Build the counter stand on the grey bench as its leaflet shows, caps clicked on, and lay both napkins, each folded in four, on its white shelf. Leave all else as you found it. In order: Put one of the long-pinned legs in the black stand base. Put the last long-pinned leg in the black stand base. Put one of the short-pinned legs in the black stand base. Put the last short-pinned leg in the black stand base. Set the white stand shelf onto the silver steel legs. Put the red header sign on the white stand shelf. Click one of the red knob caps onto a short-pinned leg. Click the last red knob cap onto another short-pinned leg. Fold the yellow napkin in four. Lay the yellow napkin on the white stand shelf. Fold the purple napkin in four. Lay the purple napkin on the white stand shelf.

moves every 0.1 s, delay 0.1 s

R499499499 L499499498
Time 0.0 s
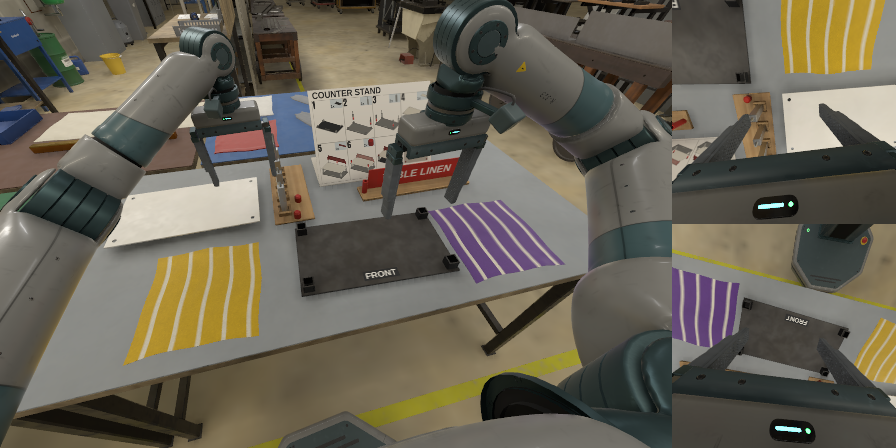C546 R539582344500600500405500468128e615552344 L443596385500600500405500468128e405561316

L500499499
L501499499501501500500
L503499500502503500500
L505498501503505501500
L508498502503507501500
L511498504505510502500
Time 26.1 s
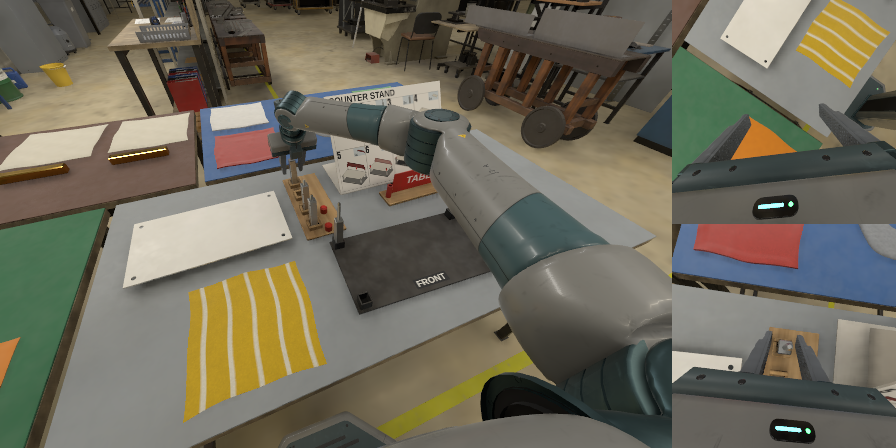C545 R463623436483589542593500537044e546558362 L370576282515594531590500456128e340547186

R501499499500500500460
R501499499500500500481
hold
hold
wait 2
R502486499
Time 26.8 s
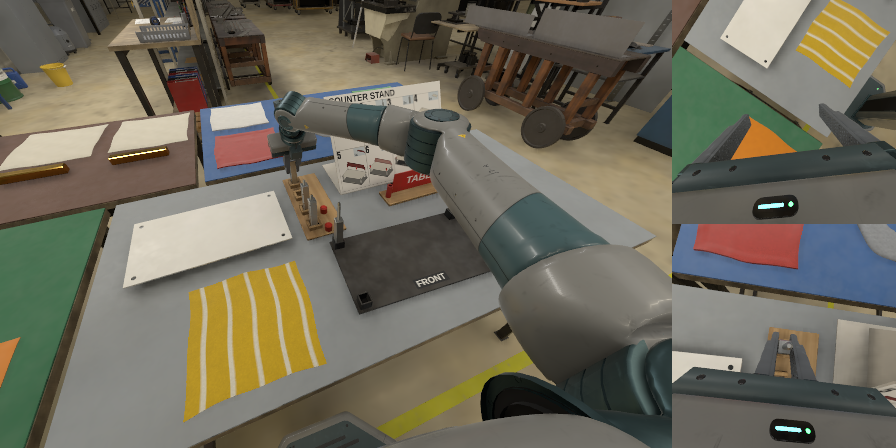C545 R462623436483589542593500537020e546557362 L370576282515594531590500456128e340547186

R504473498500501501500e502484501
R516464492500506501500
R531465483500512500500
R546476474500519500500
R555487470499523500500
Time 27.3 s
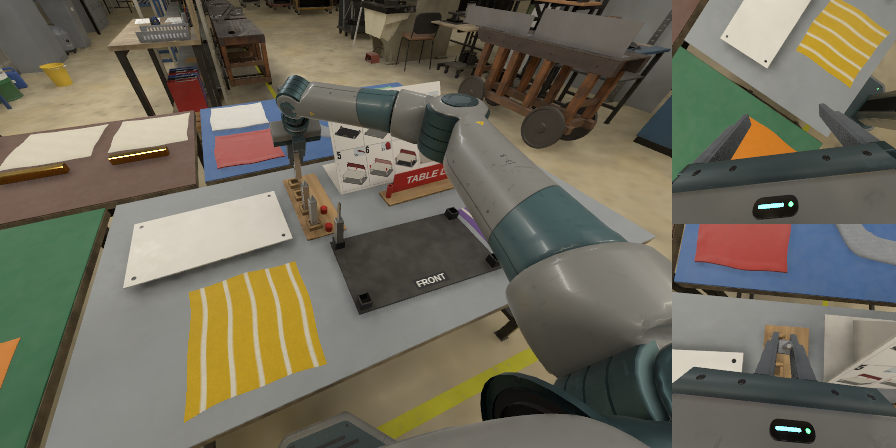C545 R469612432487589544596500529020e552551362 L370576282515594531590500456128e340547186

R560496468499525500500
R563498468499526500500
R563499467499526499500
R564499468499526499500
R564499469499526499500e536498493
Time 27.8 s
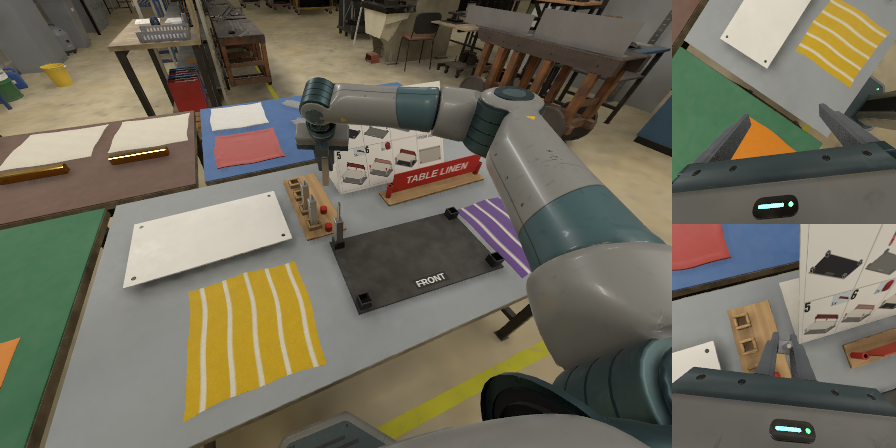C545 R494610418503589546600501492020e572548361 L370576282515594531590500456128e340547186

R565499470499526500500e538498491
R566499471499527500500e537498490
R566499472499527500500e536500489
R566498473499527499500e535501488
R567498474499526499500e536499486
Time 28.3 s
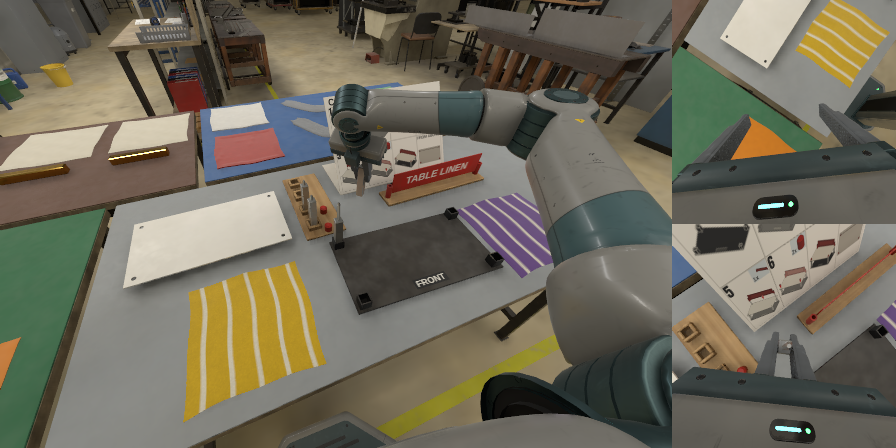C545 R522610406520589541589501454020e589548357 L370576282515594531590500456128e340547186

R567498475500526499500
R568498477500527500500
R568498478499527500500e536495481
R568499480499527500500e537492479
R567498482499526499500e536493478
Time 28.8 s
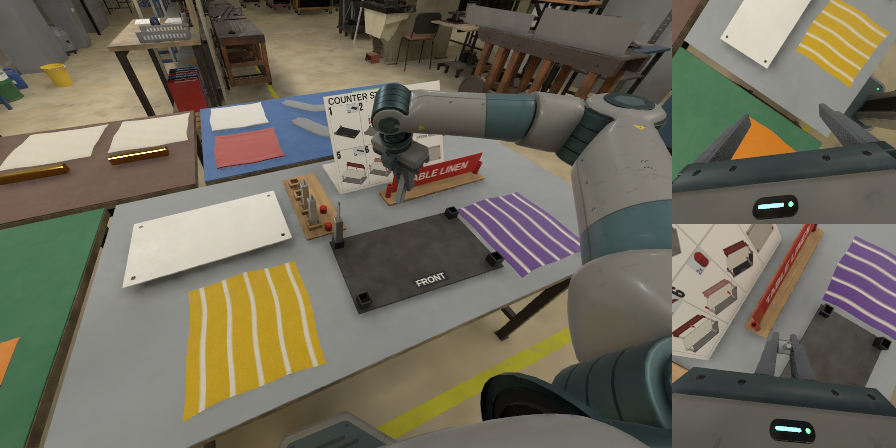C545 R551609396534589529564501423020e607547349 L370576282515594531590500456128e339547186

R565498484500525499500e535497477
R557498487500522499500
R546498490500518500500
R529498494500511500500
hold
